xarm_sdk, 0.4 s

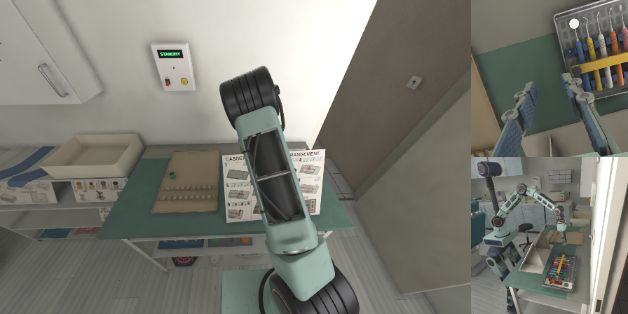R 636 39 129, 16 0 -99, -1 -100 0, 41. Base. Camera 2 132 682, 72 -3 -69, -4 -100 0
arm.set_servo_cartesian([635.8, 38.9, 128.6, 179.8, -8.9, -0.3])
arm.set_gripper_position(256)
base.move(0.0, 0.0, 0.0)

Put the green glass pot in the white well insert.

arm.set_servo_cartesian([626.3, 154.8, 129.4, 180.1, -10.8, 0.0])
base.move(0.0, 0.1, 0.0)
